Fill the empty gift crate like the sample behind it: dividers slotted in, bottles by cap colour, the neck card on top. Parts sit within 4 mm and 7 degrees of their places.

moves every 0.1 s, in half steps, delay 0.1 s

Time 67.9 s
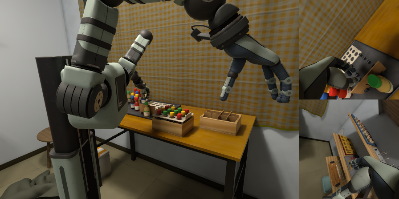C516 R550523334500600500600500492080t513490603i518589604m503590605r489590602e476459376 L487583564500600500441500419013t513473605i520448605m506448605r492466555e492480518

hold
hold
L499512498
L499528498
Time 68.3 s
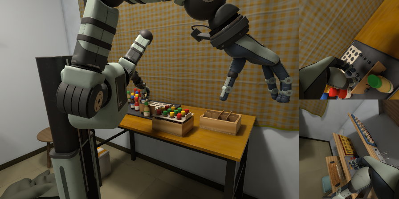C516 R550523334500600500600500492080t513490603i518589604m503590605r489590602e476459376 L487584564500600500441500419013t513473605i520448605m506448605r492466555e492481518

L497542499500498500500
L500548500
L500540500
L499530498t500497499i500502500m500501500
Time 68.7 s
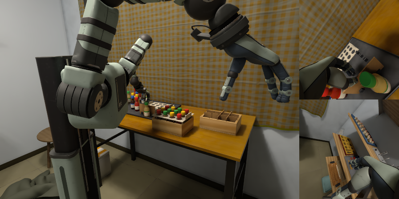C516 R550523334500600500600500492080t513490603i518589604m503590605r489590602e476459376 L487593564500600500442500419013t513473605i520448605m506448605r492466555e491487524

L498522497t500494499i500505500m500504500
L498516497t500494500i500505500
L497508499i500505500m500504500
L497502499t500496500i500505500m500505500
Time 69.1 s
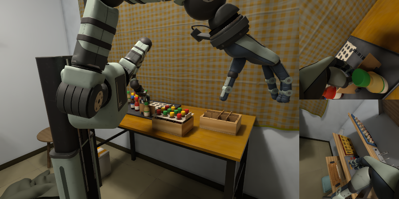C516 R550523334500600500600500492080t513490603i518589604m503590605r489590602e476459376 L487598564500600500442500419003t513468605i520453605m506452605r492466555e491490527

Lt500495500i500505500
Lt499500500i500501500m500505500
Lt500496498i499502499m499501499
Lt501491496i498504498m499502498r500500498
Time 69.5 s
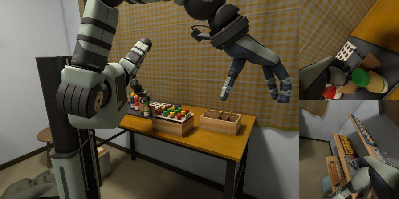C516 R550523334500600500600500492080t513490603i518589604m503590605r489590602e476459376 L487597564500600500442500419000t513468605i520455606m506455606r492466555e491490527

L499498498t501489496
L499492498m500503498r500500497
L499478498t501491497i499505498
L497464499r500500498
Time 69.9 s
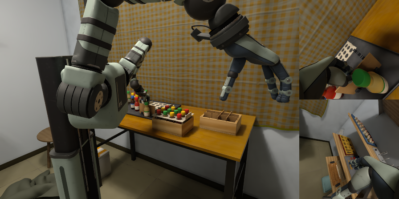C516 R550523334500600500600500492080t513490603i518589604m503590605r489590602e476459376 L487596564500600500442500419000t513466604i519455606m505454605r492466552e491489526

L498450497r500500498
L501438495
L511422491r500500498
L523412487501502502500
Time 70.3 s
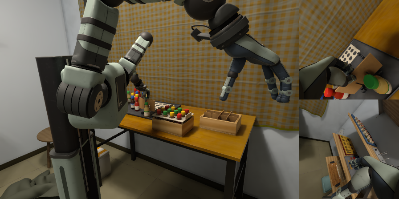C516 R550523334500600500600500492080t513490603i518589604m503590605r489590602e476459376 L488582563500600500442500419000t513466604i520455605m506454605r492466550e494480516

L535420480500508500500r500500498
L542436476502514499500
L550452474502524499500
L556464470500532500500r500499499
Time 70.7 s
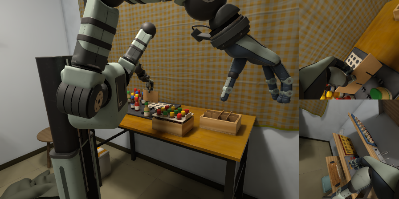C516 R550523334500600500600500492080t513490603i518589604m503590605r489590602e476459376 L498568558500600501433501426000t513466604i520455605m506454605r492466548e497472501

L564474468499536498500
L573482463501536497500
L579490457502536499500
L582494455502536499500r500499499
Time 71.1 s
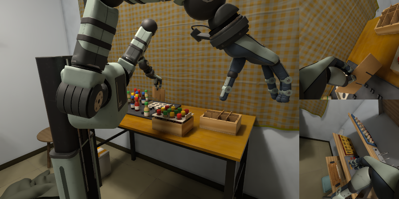C516 R550523334500600500600500492080t513490603i518589604m503590605r489590602e476459377 L514564550501600501415501447000t513466604i520455605m506454605r492465548e500470494

L585494456499536498500e527508475
L585494456499536498500
L583496457501536497500
L583496457501534497500
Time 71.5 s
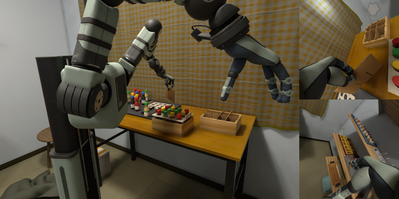C516 R550523334500600500600500492080t513490603i518589604m503590605r489590602e476459377 L534563540502600501404502472000t513466604i520455605m506454605r492464547e505471489

L584494454501534497500
L584494454501536497500
L583494457501536497500
L583494457502536499500
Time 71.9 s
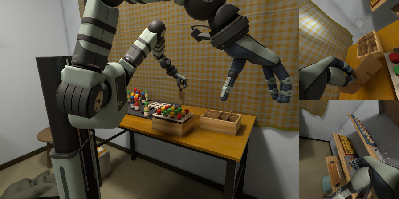C516 R550523334500600500600500492080t513490603i518589604m503590605r489590602e476459377 L553562530503600501400503499000t513466604i520455605m506454605r492464547e509474486

L585494456502536499500e528526496
L585496456501534497500e529530502
L583496457499534498500e527532510
L583494457499536498500
